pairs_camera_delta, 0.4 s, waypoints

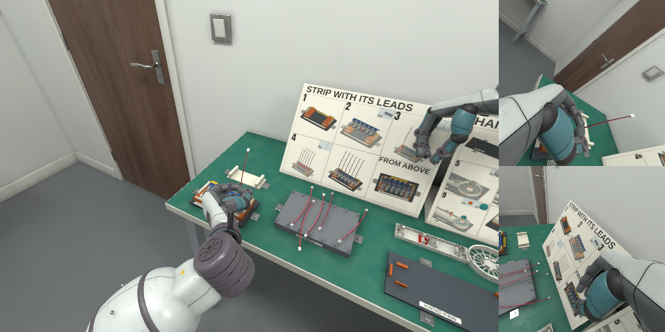R 438 -31 585, -22 88 41, -22 -46 86, 14, tips 21 40 153, 30 75 154, 6 75 154. L -21 59 645, 54 -35 76, 84 14 -53, 0, tips 24 -49 133, 28 -64 135, 9 -54 85. Base. Camera 531, 0 -79 -61

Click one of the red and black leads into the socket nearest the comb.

R: position x=+0 y=+0 z=+0 grip=-1 thumb thumb_x=+0 thumb_y=+0 thumb_z=+0 index index_x=+0 index_y=+1 index_z=+0 middle middle_x=+0 middle_y=+0 middle_z=+0 | L: position x=+0 y=+1 z=+1 thumb thumb_x=+1 thumb_y=-2 thumb_z=-2 index index_x=+0 index_y=+3 index_z=-2 middle middle_x=+0 middle_y=+0 middle_z=+0 | base forward=+0 left=+0 turn_left=+0.0
